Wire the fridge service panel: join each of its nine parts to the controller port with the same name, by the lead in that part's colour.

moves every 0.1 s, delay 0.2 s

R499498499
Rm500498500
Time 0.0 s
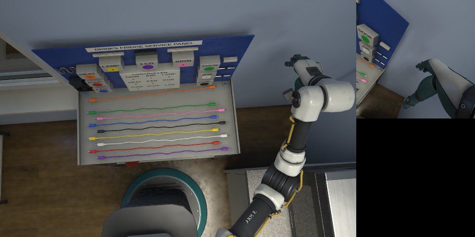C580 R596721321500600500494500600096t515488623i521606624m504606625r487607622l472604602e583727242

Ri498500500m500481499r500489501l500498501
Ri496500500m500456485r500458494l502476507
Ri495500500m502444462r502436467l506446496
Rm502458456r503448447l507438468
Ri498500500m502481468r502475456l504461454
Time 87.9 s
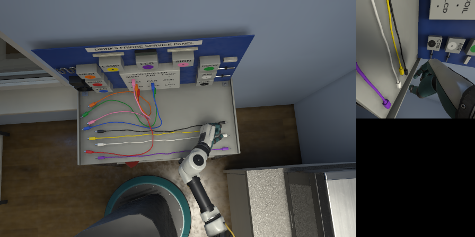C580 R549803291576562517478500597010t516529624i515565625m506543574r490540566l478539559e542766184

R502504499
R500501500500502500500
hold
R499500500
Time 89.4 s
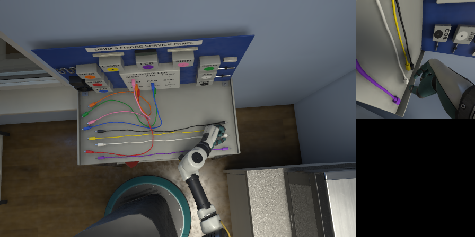C580 R553808288578562506492500600010t516529624i515565625m506543574r490540566l478539559e538769186

R497510499
R498514499
R499513500
R499510500
R499506500
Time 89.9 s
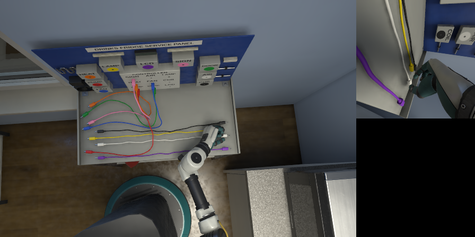C580 R553812288578562506493500600010t516529624i515565625m506543574r490540566l478539559e536770185

hold
R499502500500500500500
hold
Ri500499500
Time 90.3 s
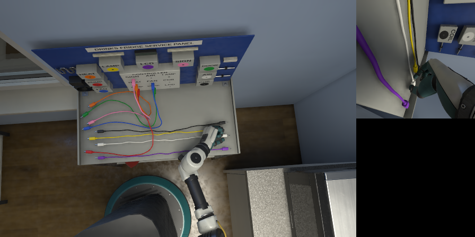C580 R553815288579562506492499600010t515529624i515565625m506543574r490540566l478539559e535771185

hold
hold
Rt500505500i500495500
hold
Ri501495500
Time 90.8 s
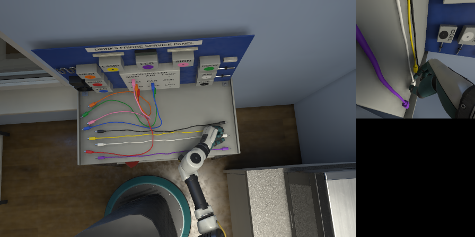C580 R553815288579562507492499600010t515529624i515565625m506543574r490540566l478539559e535771185

R499503499t501505500i501494500
Ri501494500
Rt501505500i501493500
Rt501505498i501492497
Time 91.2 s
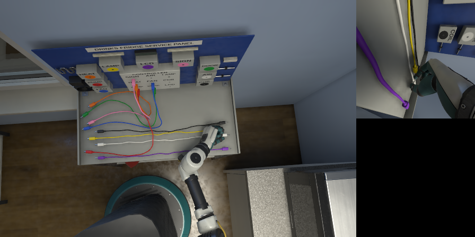C580 R553815289579561507492499600003t515534625i515560626m506544574r490540566l478539559e535771185

R500503499t502515494i503483493m500500497r500500498l501500498
Rt503523490i505475488r500500497
Rt503524490i505474488l501501497
Ri505473488m501500497r500500497
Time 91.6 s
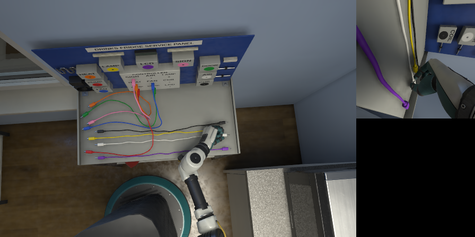C580 R552815289579561507492499600000t515536624i516559626m506544573r490540565l479539558e534771185

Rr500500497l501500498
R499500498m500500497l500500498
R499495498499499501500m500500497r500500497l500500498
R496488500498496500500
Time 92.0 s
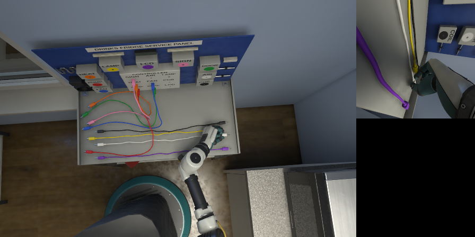C580 R552815289579561507492499600000t515537624i516559626m507544569r490540561l479540556e534771185

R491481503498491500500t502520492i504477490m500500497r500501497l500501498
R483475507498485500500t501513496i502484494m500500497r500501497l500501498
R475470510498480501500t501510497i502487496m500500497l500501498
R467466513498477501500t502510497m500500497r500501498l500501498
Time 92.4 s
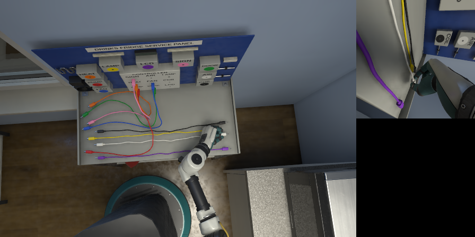C580 R550810289577562512484501599000t515536624i516558626m507544566r490541558l478540553e537769184

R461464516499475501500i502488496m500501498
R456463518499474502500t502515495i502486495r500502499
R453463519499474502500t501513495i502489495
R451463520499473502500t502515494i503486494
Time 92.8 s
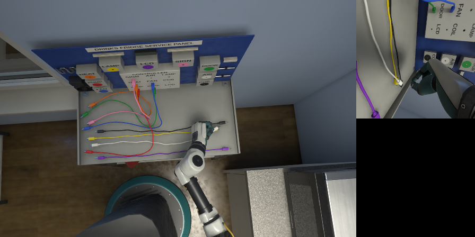C580 R537797295569563535454502589000t515540623i517551624m507545563r490542556l478542551e542766184

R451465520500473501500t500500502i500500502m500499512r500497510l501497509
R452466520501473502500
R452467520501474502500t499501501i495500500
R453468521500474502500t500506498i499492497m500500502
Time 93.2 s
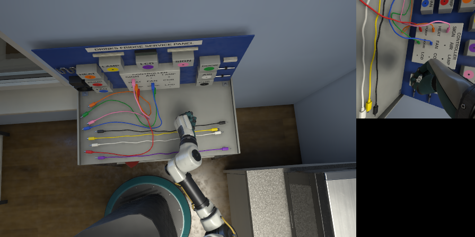C580 R517783304551565557425501566000t515541624i520552626m507544568r490541561l479539555e542767190

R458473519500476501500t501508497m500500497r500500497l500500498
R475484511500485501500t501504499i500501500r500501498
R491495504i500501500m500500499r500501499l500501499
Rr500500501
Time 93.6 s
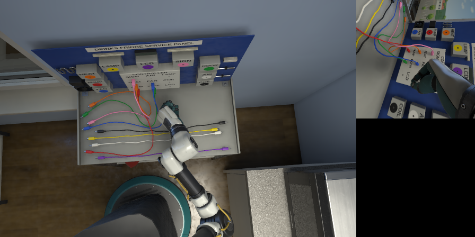C580 R499772312528565571407499538000t514539625i517549625m507544572r490540564l479539558e538768203

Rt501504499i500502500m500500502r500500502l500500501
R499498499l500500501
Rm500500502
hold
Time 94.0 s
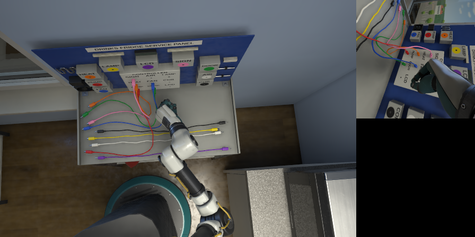C580 R499772313527565571407499536000t514538625i517549625m507544573r490540565l479539558e538767204

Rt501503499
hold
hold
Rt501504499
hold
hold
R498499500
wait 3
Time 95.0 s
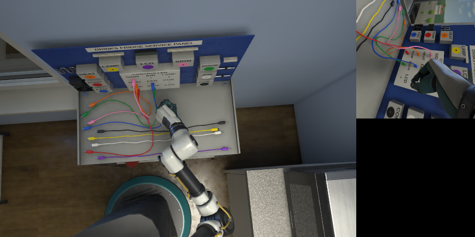C580 R499772312527565571407499536000t514538625i517550625m507544574r490540565l478539559e538767204

hold
hold
hold
hold
hold
Ri500502500
hold
Rt500503499
hold
hold
hold
Rt501504499m500500499
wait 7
Rt501503499
hold
hold
Rt500504499
hold
hold
Ri500502500
Rt501503499
hold
R500500499
R504504497500504499500t500500499i499506501
R511509493500508499500t501493500i499512502m500500501
R518515488500514499500t500489500i498517501r500500501l500500501
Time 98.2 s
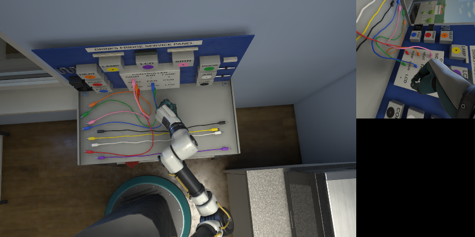C580 R499772312527565571407499536000t514538625i518550625m507544573r490540565l478539559e538767204

R526520485500519499500
R534526480500525499500t500494500
R539531477500529498500i499503499
R541534474501531498500t501500500
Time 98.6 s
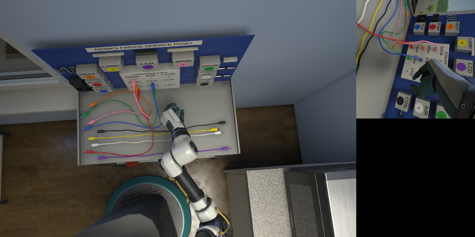C580 R506778308539565565414500552009t514529625i516563627m507544574r490540566l478539560e537769197

R540535474501532498500
R537535476501531497500
R534536479501531497500t500501500
R527532484501527498500
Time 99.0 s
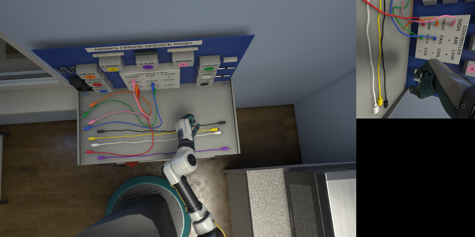C580 R523791298562564545441501581012t515527624i515566626m507544574r490540566l478539560e534771185

R520527488501522498500
R511520493501516499500
R506514496501511499500
R502507499500506500500
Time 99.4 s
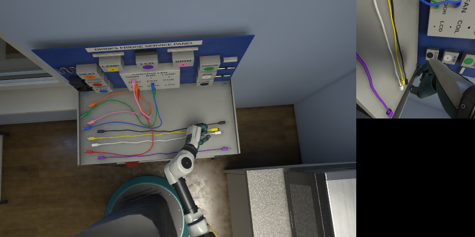C580 R535803291575563522472500596011t515528624i515566626m507544574r490540566l478539560e527774182

R500503499500503500500
R499500500
Rt500501500
hold
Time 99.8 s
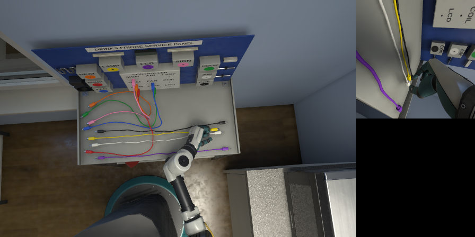C580 R538808289578562512485500599011t515528624i515566626m507544574r490540566l478539560e524775183

R499499500
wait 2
R499504499500501499500
R499510499
R498513499
R498512500
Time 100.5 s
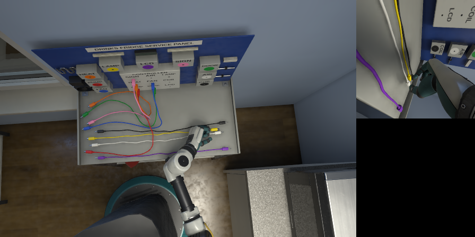C580 R538809288578562511486500599010t515529624i515566626m507544574r490540566l478539560e524775183

R499509500
R500505500
R502501497
R505499493
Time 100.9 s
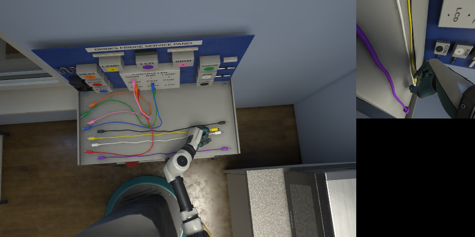C580 R537814288578561511487500599010t515529624i515566626m507544574r490540566l478539560e522776183

R509499491i500499500
R512499492
R514499496i500498499
R516499500i500498499
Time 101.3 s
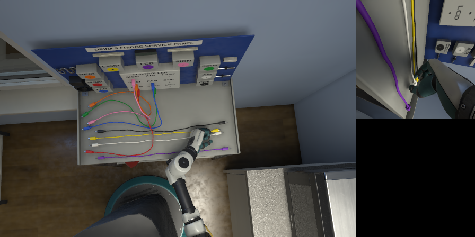C580 R540815286578561511487500599010t515529624i515566626m507544574r490540566l478539560e524775181

R515499502
R513498503
R507493502
R500487502
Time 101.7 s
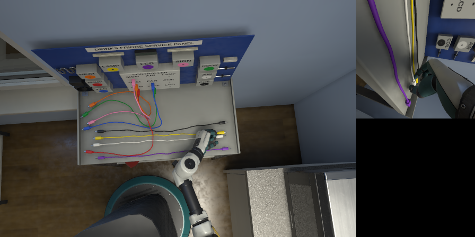C580 R546815285578561511486500599009t515529624i515564625m507544574r490540566l478539560e531772180

R496484501
R495485502i500501501
R496489502
R497494501
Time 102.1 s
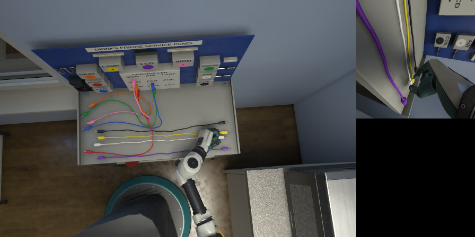C580 R548812286578561511486500599009t515529624i515563625m507544574r490540566l478539560e534771181

R498497500
hold
hold
R502491499500502500500
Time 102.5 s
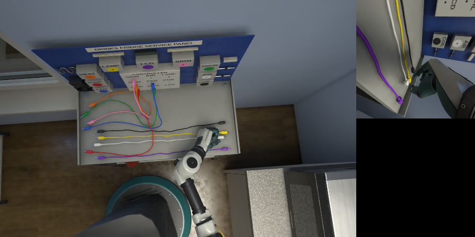C580 R547808286578561511487500599010t515529624i515565626m507544574r490540566l478539560e534771181

R506486497500504500500
R506493497500504500500
R504505498500503500500
R501508499500502500500
R500504500
